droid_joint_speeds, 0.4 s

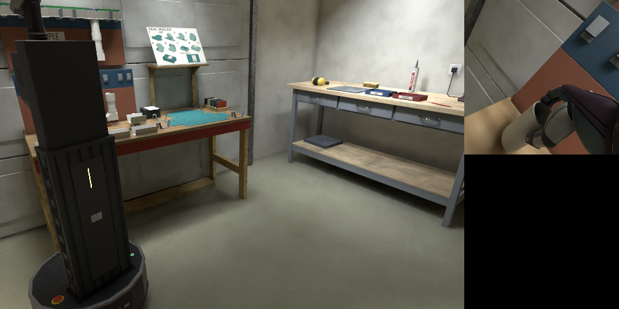R joints 60 27 -66 56 31 -38 42, 710 -182 863, 27 0 -96, 96 1 27, 45, tips 13 10 104, 20 67 105, 5 67 105, -8 33 51, -18 33 46. Torso joints 674. Base. Camera -1271 508 1301, 57 -74 -36, -79 -61 1

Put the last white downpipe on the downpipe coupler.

[0.23, 0.43, -0.05, 0.78, 0.28, -0.30, -0.10, 0.63, 0.000, 0.000, 0.000, 0.000, 0.000, 0.000, 0.000, 0.000, 0.000, 0.000, 0.000, -0.003, 0.001, 0.000, -0.003, -0.003, 0.000, 0.000, 0.000]
